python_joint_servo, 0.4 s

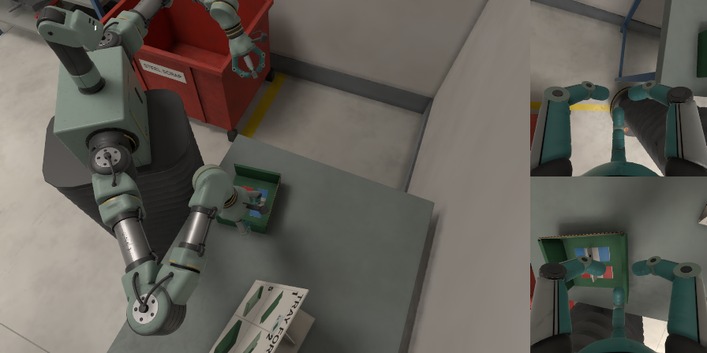R joints 81 82 -68 143 -127 108 0, 340 -335 960, 25 5 -97, -86 -45 -25, 40, tips 0 -28 132, 25 14 132, -24 14 132. L joints 94 58 -88 121 -110 75 -44, 476 177 977, 27 -42 -87, -2 -90 43, 30, tips 0 23 133, 20 -11 133, -20 -12 133. Torso joints 321. Base. Camera 337 -739 1867, 8 49 -87, 97 -23 -4
right.servo_j([1.409, 1.424, -1.189, 2.499, -2.216, 1.891, -0.007])
right.gripper.move(0.040)
right.move_thumb(0.000, -0.028, 0.132)
right.move_index(0.025, 0.014, 0.132)
right.move_middle(-0.024, 0.014, 0.132)
left.servo_j([1.647, 1.013, -1.535, 2.119, -1.916, 1.316, -0.776])
left.gripper.move(0.030)
left.move_thumb(0.000, 0.023, 0.133)
left.move_index(0.020, -0.011, 0.133)
left.move_middle(-0.020, -0.012, 0.133)
torso.move(0.321)
base.move(0.000, 0.000, 0.000)

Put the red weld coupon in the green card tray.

right.servo_j([1.383, 1.807, -1.230, 2.456, -1.961, 1.467, -0.542])
right.move_thumb(0.000, -0.029, 0.133)
left.servo_j([1.649, 1.012, -1.535, 2.116, -1.914, 1.318, -0.778])
left.gripper.move(0.031)
left.move_thumb(0.000, 0.024, 0.133)
left.move_index(0.020, -0.012, 0.133)
torso.move(0.320)
